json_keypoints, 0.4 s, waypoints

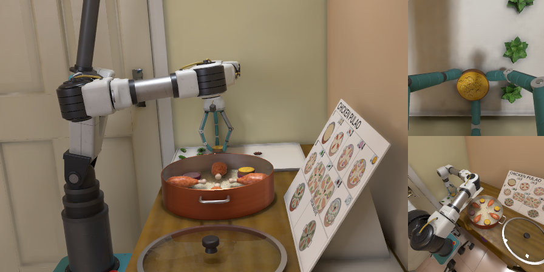R 472 210 26, 0 0 -100, -86 51 0, 46, tips 0 -32 199, 20 12 199, -28 16 199. Base. Camera 564 -1601 549, -7 96 -25, 100 6 -7
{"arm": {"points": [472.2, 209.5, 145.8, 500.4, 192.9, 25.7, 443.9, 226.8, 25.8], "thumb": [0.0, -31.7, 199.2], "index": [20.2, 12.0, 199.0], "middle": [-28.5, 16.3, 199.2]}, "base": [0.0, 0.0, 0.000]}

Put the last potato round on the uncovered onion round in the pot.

{"arm": {"points": [464.0, 155.7, 198.4, 488.0, 147.3, 78.4, 439.1, 163.2, 78.5], "thumb": [0.0, -26.4, 197.5], "index": [14.2, 8.1, 197.0], "middle": [-21.5, 11.9, 197.7]}, "base": [0.1, -0.1, 0.000]}
